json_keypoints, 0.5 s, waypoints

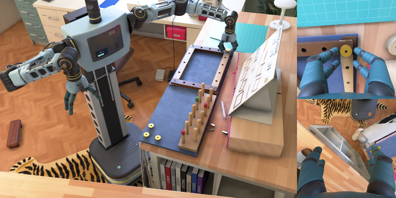R 401 -300 1218, 0 0 -100, 0 100 0, 112, tips 19 -66 131, 19 66 131, -19 66 131, -19 -66 131. L 355 679 972, 0 -1 -100, 90 43 -1, 34, tips 19 25 131, 19 -25 131, -19 -24 131, -19 24 131. Base. Camera 1314 -574 2049, -61 40 -69, 62 78 -9
{"right": {"points": [401.4, -299.5, 1338.1, 401.1, -365.6, 1218.2, 401.1, -233.9, 1217.9], "thumb": [18.6, -65.9, 131.1], "index": [18.6, 65.8, 131.2], "middle": [-18.6, 65.7, 131.2], "ring": [-18.6, -65.7, 131.2]}, "left": {"points": [356.0, 679.9, 1091.6, 379.7, 690.7, 971.4, 331.1, 667.8, 971.8], "thumb": [18.9, 24.9, 130.6], "index": [18.6, -25.1, 130.9], "middle": [-18.6, -24.2, 131.0], "ring": [-18.6, 24.3, 130.8]}, "base": [0.0, 0.0, 0.000]}

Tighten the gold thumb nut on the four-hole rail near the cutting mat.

{"right": {"points": [401.3, -299.6, 1338.0, 400.9, -365.4, 1218.0, 401.0, -233.7, 1218.0], "thumb": [18.6, -65.8, 131.2], "index": [18.6, 65.7, 131.2]}, "left": {"points": [364.1, 701.0, 1091.3, 358.3, 725.9, 971.1, 370.8, 674.1, 971.6], "thumb": [19.0, 24.7, 130.6], "index": [18.6, -24.8, 130.8], "middle": [-18.6, -23.5, 131.5], "ring": [-18.6, 23.6, 130.5]}, "base": [-0.1, 0.0, 0.000]}
